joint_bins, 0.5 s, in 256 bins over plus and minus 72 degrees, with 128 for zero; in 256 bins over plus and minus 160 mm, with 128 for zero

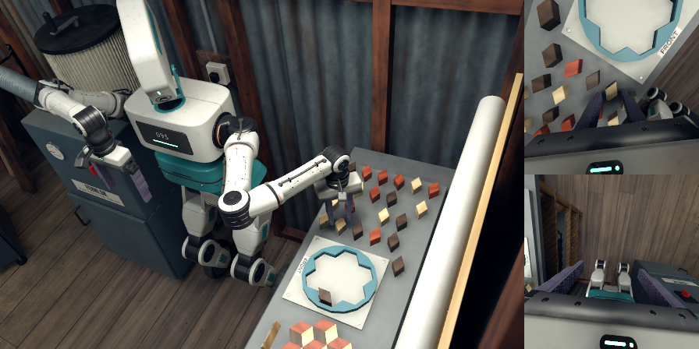R joints 134 3 -95 76 -47 98 -106, 370 42 1175, 0 0 -100, 0 -100 0, 128. L joints 94 24 85 125 -95 -91 71, 79 555 934, 1 1 -100, 65 -76 0, 46. Torso joints 341. Base. Camera 877 923 2073, -55 -43 -71, -47 87 -16

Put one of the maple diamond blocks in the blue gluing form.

128 128 128 128 128 128 128 255 127 128 131 128 131 130 127 91 128 128 128 128
